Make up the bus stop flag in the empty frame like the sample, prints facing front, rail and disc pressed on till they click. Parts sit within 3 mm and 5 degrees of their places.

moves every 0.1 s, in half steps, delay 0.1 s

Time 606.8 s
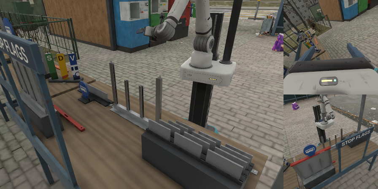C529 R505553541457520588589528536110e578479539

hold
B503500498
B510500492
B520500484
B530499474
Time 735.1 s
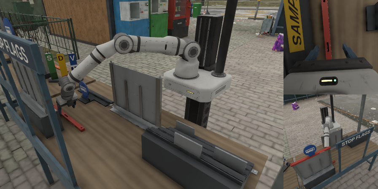C529 R378658491469591529568500573080e473555495

R503528499
R504542501
R504544501
R502538501
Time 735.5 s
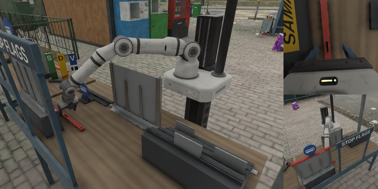C529 R379665491469591529568500573080e472560495

R500528500
R500514500
hold
hold
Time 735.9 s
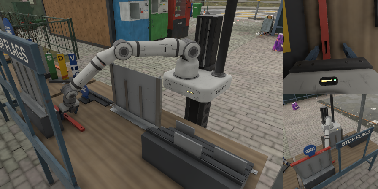C529 R379669491469590529568500573080e472564495

R500498500500500500460
R500498500500500500460
R500498500500500500460
R500500500500500500460
R500500500500500500460
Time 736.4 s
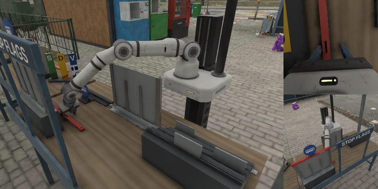C529 R379669491469590529568500573055e472564495

R500500500500500500460
R501500503500500500460
R501500503500500500463
hold
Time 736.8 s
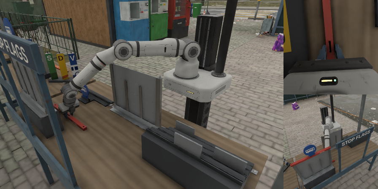C529 R379669491469590529568500574024e472564495

hold
R500496500
R500482500
R500460500
R504432500
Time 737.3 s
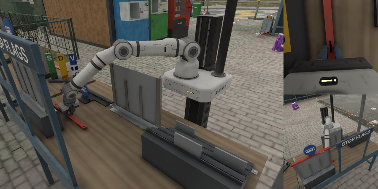C529 R379668491469591529568500573023e472563495

R509412499
R518398498
R529394498
R544396498
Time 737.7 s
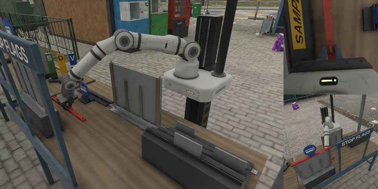C529 R381651491468590529568500574023e475548496

R555400496
R569410495
R578420492
R587432491501500498500
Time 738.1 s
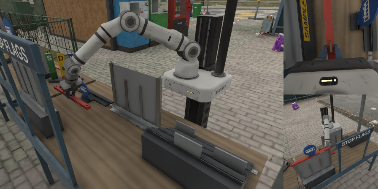C529 R394629490468590529568500574023e487520496

R594438491
R598444491
R601448490
R602450491
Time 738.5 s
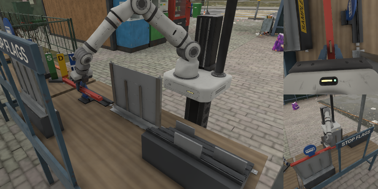C529 R413616487468590529568500574023e502502497

R600450492
R600450492
R601450490
R602450491501500498500
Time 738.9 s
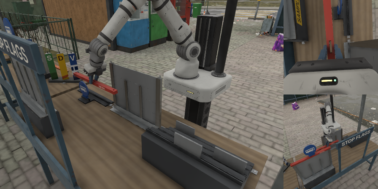C529 R431607486468590529568500574023e514492498

R602448491
R601448490
R601450490
R600450492
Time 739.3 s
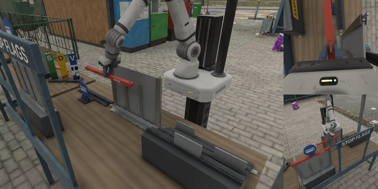C529 R452596484469590529567500574023e532482502

R600448492
R598448491
R594452490
R574462492
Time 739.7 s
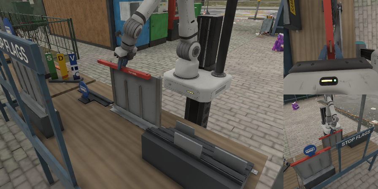C529 R473585482468590529568500574023e551475510

R550474494
R525488497
R508496497501500498500
hold
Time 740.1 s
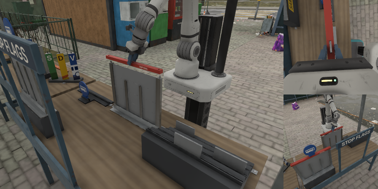C529 R485579481469590529568500574023e560473516

hold
R504506506
R511514511
R510518508
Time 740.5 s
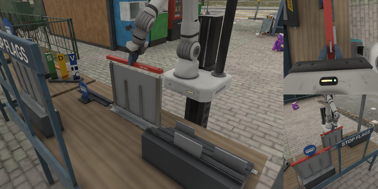C529 R485580482469591529568499574023e560473516

R504516501
R498516499
R500514500
R500508500
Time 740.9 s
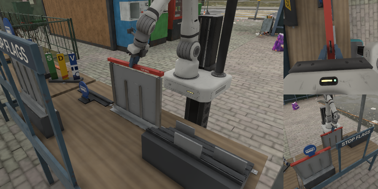C529 R486584482469590530568499574023e559474514

hold
hold
R500504500
R500510500
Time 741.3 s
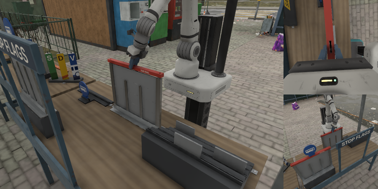C529 R486585482469591530568499574023e558474514

R500514500
R500514500
R502516501
R500520500
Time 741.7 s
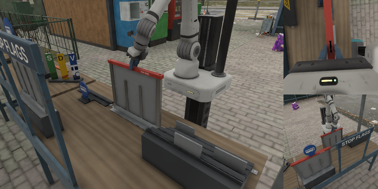C529 R486586482469590530568499574023e557474513

R500520500
hold
hold
R500514500
R500506500
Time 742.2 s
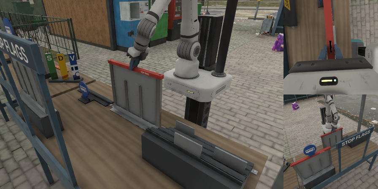C529 R486587482468590530568499574023e557474513

R500500500
R500496500
R500494500
hold
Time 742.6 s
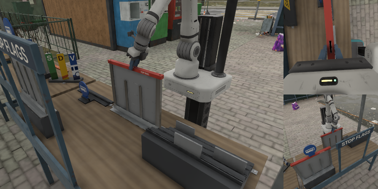C529 R486587482469590530568499574023e558474513

hold
R500498500500500500500
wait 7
R500500500500500500521
hold
hold
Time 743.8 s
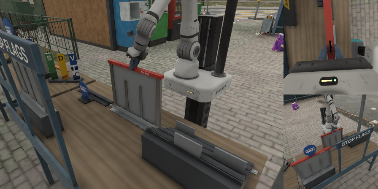C529 R486587482469590530568499574024e557474513

hold
hold
hold
R500494500
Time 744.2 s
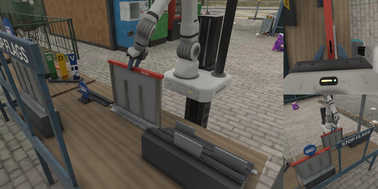C529 R486587482469590530568499574044e557474513

R500474500
R499446502
R499418504
R493400506
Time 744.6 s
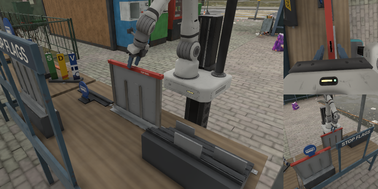C529 R486579482469590530568499574044e562473518

R484394513
R470400521500500500488
R448418533
R428446547
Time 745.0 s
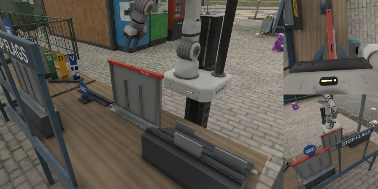C529 R483560485469591529568499574044e568473523

R414486555
R410520555
R413546552
R418558552
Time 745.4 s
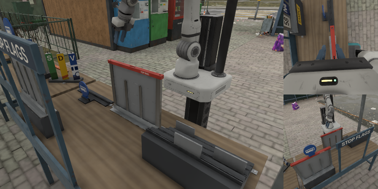C529 R464556496470591529568499574032e559473518

R421566549
R424570547
R424572546
R426572546
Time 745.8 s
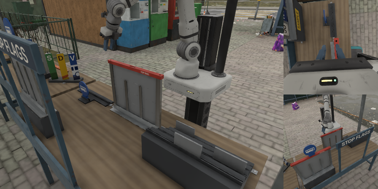C529 R448570507470591529568499574032e543476515

R426572546
R425572548499500502500
R424572547
R424574546
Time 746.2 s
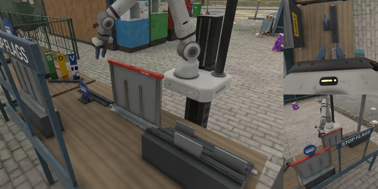C529 R434583516470591529568499574032e530481515

R427574544
R426572546
R426572546
R424572546
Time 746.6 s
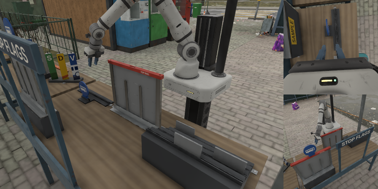C529 R419597526470591529568499573032e512490517

R424572546
R426572546
R427570544
R432566542
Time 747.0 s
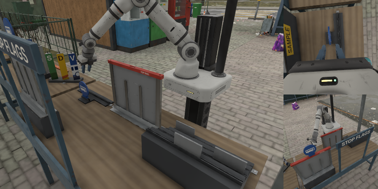C529 R403612535470591528568500574032e496503521

R447552531
R466536521
R484516509
hold
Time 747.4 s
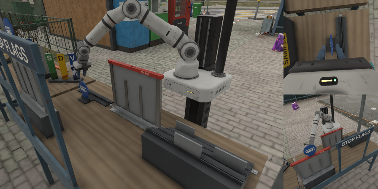C529 R392623543470591528568500574032e486515524

hold
hold
R500500500
R500506500
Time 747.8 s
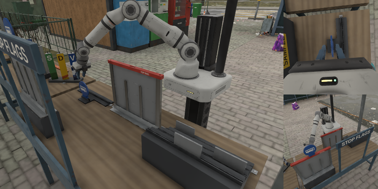C529 R391624543469591528568500574032e485516524

R504524501
R506544500
R506562500
R504570501
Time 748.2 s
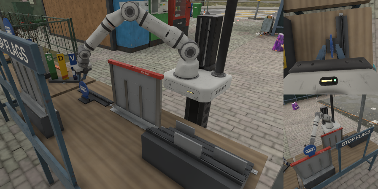C529 R392632543469591528568500574032e483520524

R500560500
R500542500
R500520500
R500506500
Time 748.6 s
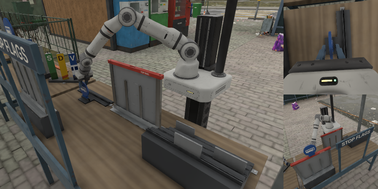C529 R392641543469591528568500574032e480526525

hold
R500500500499500502468
hold
R502498501500500500500
hold
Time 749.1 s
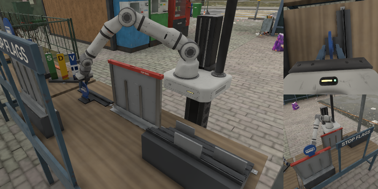C529 R392642543469591528568501574025e480525525

hold
R500500500
hold
hold
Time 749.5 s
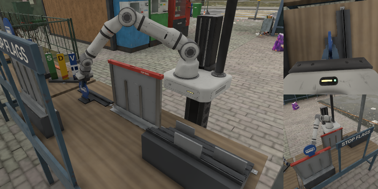C529 R392641543469591528568500574008e480525525

R500496500
R500480500
R500458500
R503430497
R510410491
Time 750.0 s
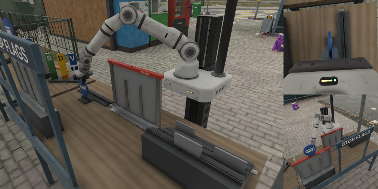C529 R392636543469591528568500574007e481523525

R521398480
R533400470
R549412457
R558424445
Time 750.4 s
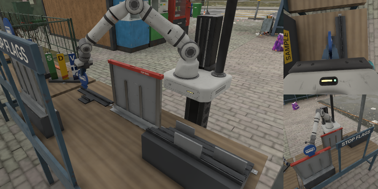C529 R399613537469591528568500574007e493506521

R567434438
R571440433
R572444431
R572444431
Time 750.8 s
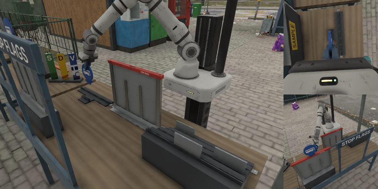C529 R411602525468591529568500574007e504496517

R572446431
R571446433
R573444434
R575444435
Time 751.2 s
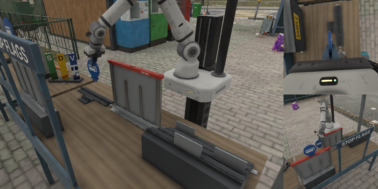C529 R428589509468590529568500574007e523484511

R578444438
R579444441
R583444447501500498500
R586446450
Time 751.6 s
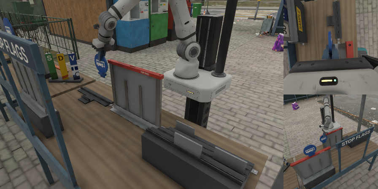C529 R445577497469590529568500574007e539478511

R587446452
R588446455
R588446455
R588446455499500497500
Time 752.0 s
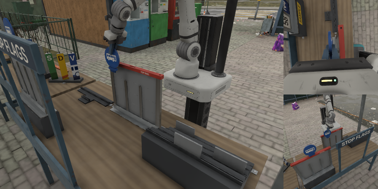C529 R461567489469590529568500574007e551475513

R588446457
R582448459
R564460467
R541474477
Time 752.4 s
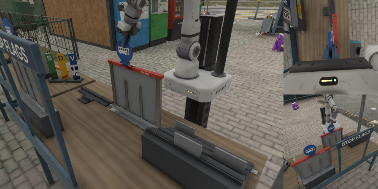C529 R478556480469590529567499574007e564473519

R518488488
hold
hold
R502500501
R508502507
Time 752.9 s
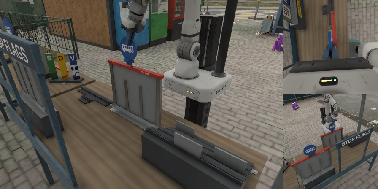C529 R482554478469591529568499574007e566473521

R516506515
R518510520
R517512517501500503500
R511514511
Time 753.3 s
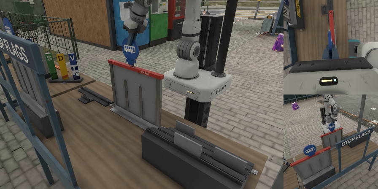C529 R485555481469591529568499574007e568473523

R505514504
R500516500
R498514499
R500510500
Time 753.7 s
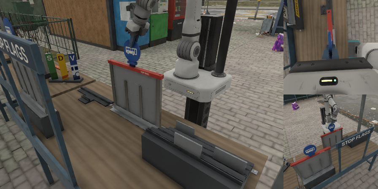C529 R486558482468590530568500574007e569473524

hold
R500500500
hold
hold
R500504500
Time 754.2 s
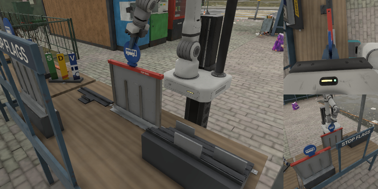C529 R486560482468590530568500574007e569473523

R500508500
R500510500
R500510500
R500510500
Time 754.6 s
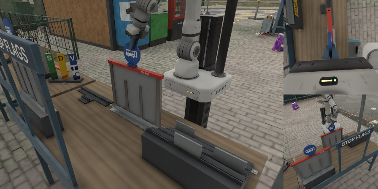C529 R486561482468590530567499574007e568473523

R500514500
R500518500
R498522499
hold
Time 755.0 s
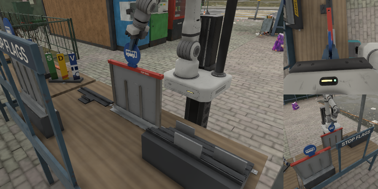C529 R486561482468590530568499574008e568473523

hold
R500514500
R500508500
R500502500
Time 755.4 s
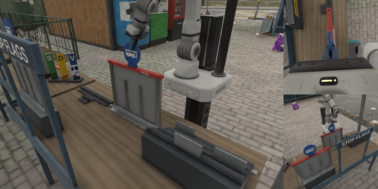C529 R486561482468590530568499574008e568473523

R500496500
hold
hold
R500496500500500500529
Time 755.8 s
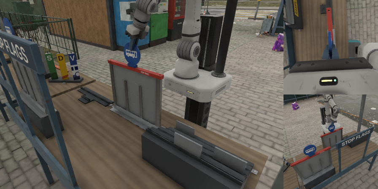C529 R486561482468590530568499574007e568473523

hold
hold
hold
hold
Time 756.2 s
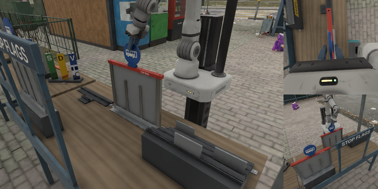C529 R486561482468590530568499574036e568473523

hold
R500496500498500499514
R502480501
R506458502
